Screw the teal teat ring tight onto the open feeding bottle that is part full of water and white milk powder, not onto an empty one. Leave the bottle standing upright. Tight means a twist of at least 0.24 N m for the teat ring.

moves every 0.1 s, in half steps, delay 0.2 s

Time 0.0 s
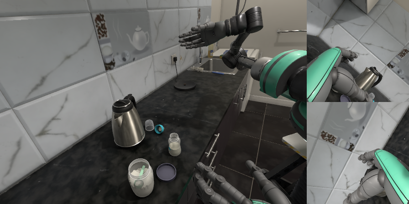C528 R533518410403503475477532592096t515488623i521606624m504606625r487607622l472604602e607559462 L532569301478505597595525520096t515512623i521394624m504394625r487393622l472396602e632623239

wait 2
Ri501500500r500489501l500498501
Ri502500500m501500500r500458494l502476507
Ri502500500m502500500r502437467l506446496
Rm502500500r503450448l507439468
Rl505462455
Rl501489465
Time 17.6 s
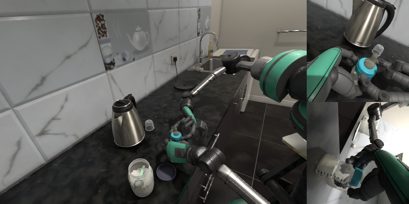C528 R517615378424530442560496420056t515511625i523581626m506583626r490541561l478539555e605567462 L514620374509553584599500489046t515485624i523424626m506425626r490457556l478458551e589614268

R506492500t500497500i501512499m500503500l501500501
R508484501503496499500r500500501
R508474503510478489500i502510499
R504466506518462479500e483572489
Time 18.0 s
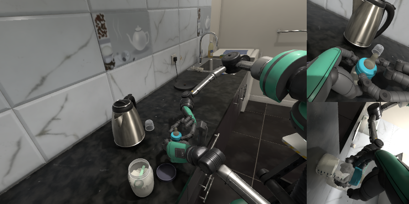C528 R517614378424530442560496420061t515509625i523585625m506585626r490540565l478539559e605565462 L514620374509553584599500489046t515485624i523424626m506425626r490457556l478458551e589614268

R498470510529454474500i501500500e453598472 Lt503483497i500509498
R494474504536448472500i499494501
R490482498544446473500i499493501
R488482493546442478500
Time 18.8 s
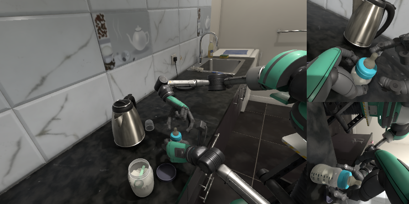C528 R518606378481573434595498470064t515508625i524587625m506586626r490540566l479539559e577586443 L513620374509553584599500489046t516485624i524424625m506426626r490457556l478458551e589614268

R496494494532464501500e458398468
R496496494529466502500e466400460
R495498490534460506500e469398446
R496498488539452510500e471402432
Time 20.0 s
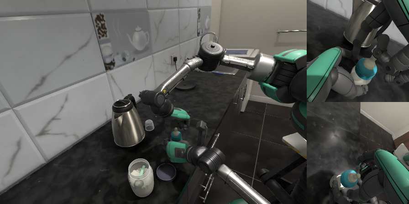C528 R516607376500600500582500557064t515508625i524587625m506586626r490540566l479539559e556542412 L514620374509553584599500489046t515486625i524425625m506426626r490457556l478458551e589613268

hold
hold
hold
Lt502482497i499508499
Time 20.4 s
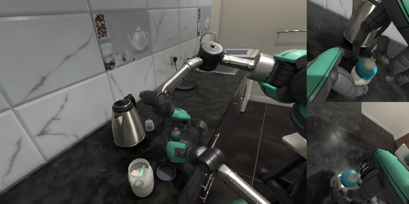C528 R516607376500600500582500557064t515508625i524587625m506586626r490540566l479539559e556542413 L514620374509553584599500489046t515486625i524425625m506426626r490457556l478458551e589613268

R501500498
hold
hold
hold
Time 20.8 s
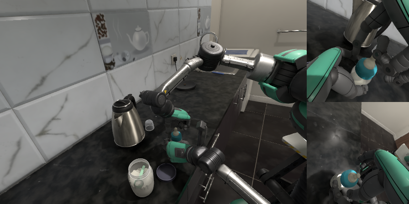C528 R516607376500600500582500557064t515508625i524587625m506586626r490540566l479539559e556542413 L514620374509553584599500489046t515485624i524424625m506425626r490457556l478458551e589613268

R499504502500484500500t500502500i500497500m500498500 Lt502479496i499511498m499511496
R497508501500466500500t501506500m500496499 Lt503468493i499516497m499516495r500500501
R497512501500444500500t501500500i500498500m500498500 Lt503466491i498517496m499517494
R497514501502428501500t500505500i500496500m500497500e506486502 Lt503465490i498518496m500517494
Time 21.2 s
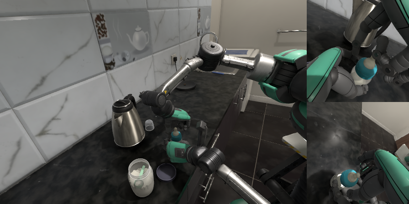C528 R515607376500600500580500561063t515508625i524586625m506586626r490540566l479539559e556542412 L514620374509553584599500489045t515485624i524424625m506426626r490457556l478458551e589613268

R497516501502424501500t500499500i500499500m500501500e507484505 Lr500500499
R497514501502430501500
R497512501500456500500i500502500
R500510500499482502500t500502500i500497500m500497500
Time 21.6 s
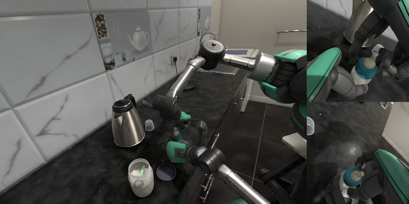C528 R515611376500600500543500590055t515512625i524582625m506583625r490540566l479539559e557540413 L514620374509553584599500489044t516485624i523425625m506426625r490457556l478458551e589614268

Rt500504500i500495500m500495500
R501502498500500500500
Rt500504500i500495500m501495500
Rt500504500i500495500m501495500
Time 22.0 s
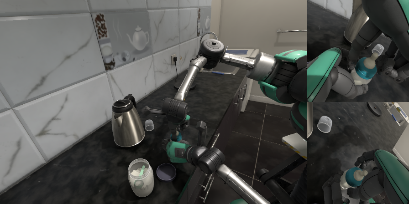C528 R515613376500600500524500597054t515512625i524580625m506581625r490540566l479539559e558540414 L514620374509553584599500489044t516485624i523425625m506426625r490457556l478458551e589614268

R502498501i500495500m500495500
Rt500504500i500495500m500495500
Rt500505500i499500500m500495500
Rt500506499i499497499m500498499
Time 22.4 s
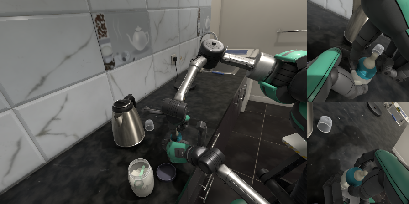C528 R514613376500600500524500597044t515517625i524575625m507576625r490540566l479539559e557540414 L513620374509553584599500489044t516485624i523425625m506426625r490457556l478458551e589614268

Rt501518496i499491498m499493497r500500498l500500498
Rt502529492i499484497m499486495r500500497
Rt502532490i498483496m499484495l501500497 Lt502466490
R500500500500502500500t502532490i498481496m500483495r500500497
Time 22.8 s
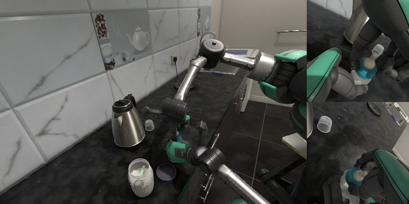C528 R515613376500600500524500597040t515519625i524574625m506574625r490540565l479539559e557540414 L514620374509553584599500489044t516485624i523425625m506426625r490457556l478458551e589614268

R500500500500514500500r500500497l501501498
R500502500500530500500l500500498
R500502500500556500500t503532490i498482495r500500497l500500498
R500502500498580499500
